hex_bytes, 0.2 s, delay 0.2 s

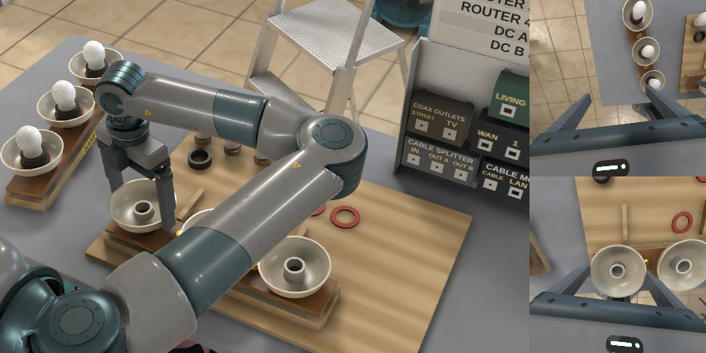R -224 948 903, 0 100 0, 77 0 -63, 119. L -591 713 1193, 0 100 0, 90 0 -43, 128. Base. Camera 1917, 0 70 72, 100 1 0

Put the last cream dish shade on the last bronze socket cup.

80580A82E800800800380800800800800800800000800800800
